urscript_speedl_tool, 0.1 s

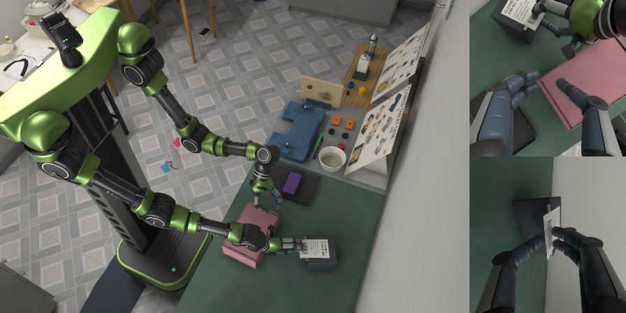R 148 1446 592, 95 31 1, 31 -95 1, 11, tips 0 -14 145, 12 14 146, -12 14 146. L 45 1368 736, 31 86 -41, -91 14 -40, 26, tips 0 22 145, 12 -21 147, -12 -21 147. Base. Camera 2323, -6 81 59, 100 7 0

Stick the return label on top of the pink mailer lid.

speedl(in_tool([0.000, 0.000, 0.000, 0.00, 0.00, 0.00]), a=5) # right
rq_move(245) # right
set_thumb([0.000, 0.000, 0.013]) # right
set_index([0.000, 0.000, 0.000]) # right
set_middle([0.000, 0.000, 0.000]) # right
speedl(in_tool([0.000, 0.000, 0.000, 0.00, 0.00, 0.00]), a=5) # left
rq_move(203) # left
set_thumb([0.000, 0.000, 0.000]) # left
set_index([0.000, 0.000, 0.000]) # left
set_middle([0.000, 0.000, 0.000]) # left
set_base([0.000, 0.000, 0.00])
